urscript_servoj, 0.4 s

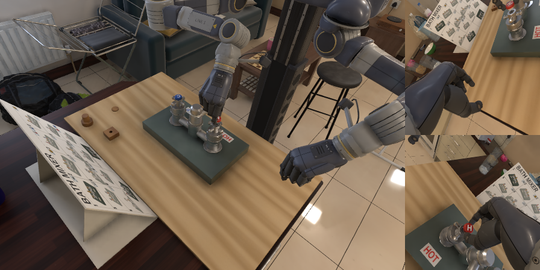R joints 8 89 -83 96 54 -82 68, 470 84 190, 1 1 -100, 94 34 1, 10, tips 15 29 124, 15 62 125, 7 45 62, -10 43 56, -22 42 51. L joints 78 84 -77 87 105 -72 -39, 485 361 188, 1 0 -100, -71 70 0, 21, tips 15 -22 125, 15 -72 126, 6 -43 74, -10 -40 66, -21 -39 60. Torso joints 649. Base. Camera 938 414 713, -53 -43 -73, -68 73 7
servoj([0.1398, 1.5455, -1.4507, 1.6822, 0.9472, -1.4339, 1.1951]) # right
rq_move(229) # right
set_thumb([0.015, 0.029, 0.124]) # right
set_index([0.015, 0.062, 0.125]) # right
set_middle([0.007, 0.045, 0.062]) # right
set_ring([-0.010, 0.043, 0.056]) # right
set_little([-0.022, 0.042, 0.051]) # right
servoj([1.3615, 1.4579, -1.3523, 1.5099, 1.8379, -1.2599, -0.6818]) # left
rq_move(199) # left
set_thumb([0.015, -0.022, 0.125]) # left
set_index([0.015, -0.072, 0.126]) # left
set_middle([0.006, -0.043, 0.074]) # left
set_ring([-0.010, -0.040, 0.066]) # left
set_little([-0.021, -0.039, 0.060]) # left
set_torso([0.649])
set_base([0.000, 0.000, 0.0000])

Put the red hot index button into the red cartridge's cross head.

servoj([0.1457, 1.5117, -1.4778, 1.6891, 0.9046, -1.4091, 1.2094]) # right
rq_move(255) # right
set_thumb([0.016, 0.040, 0.121]) # right
set_index([0.017, 0.051, 0.122]) # right
set_ring([-0.010, 0.044, 0.055]) # right
set_little([-0.021, 0.041, 0.051]) # right
rq_move(198) # left
set_thumb([0.015, -0.021, 0.125]) # left
set_little([-0.022, -0.039, 0.060]) # left
set_base([0.000, 0.000, -0.0003])
